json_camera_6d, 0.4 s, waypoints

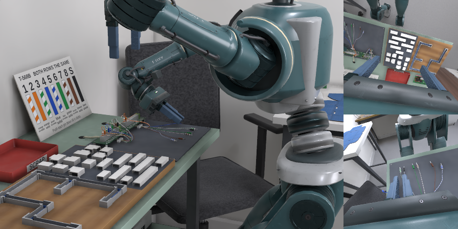R 21 14 1798, 77 62 -13, -36 27 -89, 11. L -110 -156 1353, 0 96 29, -35 27 -90, 110. Base. Camera 1376, 1 -96 -29
{"right": {"position": [0.021, 0.014, 1.798], "rotation": [0.519, -0.737, -0.434, -0.364, 0.269, -0.892], "gripper": 0.011}, "left": {"position": [-0.110, -0.156, 1.353], "rotation": [0.939, 0.106, -0.329, -0.345, 0.275, -0.897], "gripper": 0.110}, "base": [0.000, 0.000, 0.000]}

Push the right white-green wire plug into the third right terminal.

{"right": {"position": [0.048, 0.021, 1.791], "rotation": [0.506, -0.792, -0.342, -0.364, 0.163, -0.917], "gripper": 0.011}, "left": {"position": [-0.110, -0.156, 1.353], "rotation": [0.939, 0.106, -0.329, -0.345, 0.275, -0.897], "gripper": 0.110}, "base": [0.000, 0.000, 0.000]}
